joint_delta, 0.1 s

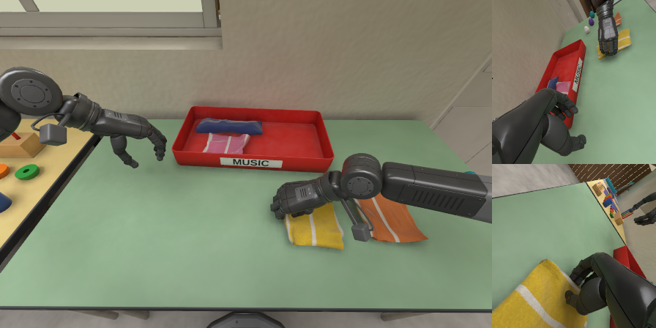R joints 89 56 -98 119 89 -42 -37, 410 -118 16, 21 0 -98, -4 100 0, 18, tips 15 33 123, 21 66 124, 4 65 124, -13 62 122, -28 64 110. L joints 87 65 -67 106 102 -70 -21, 479 242 162, 0 0 -100, -50 87 0, 42, tips 14 -19 124, 21 -75 125, 4 -75 126, -12 -76 122, -28 -78 109. Torso joints 207. Base. Head 0 40. Camera 141 1 512, 68 0 -74, 0 -100 0

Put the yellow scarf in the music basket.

R499501498500497498500495t500504499i500496500m500498500r500501500l500500500 L500500500500500500500501t500500500i500500500m500500500r500500500l500500500 B500500500
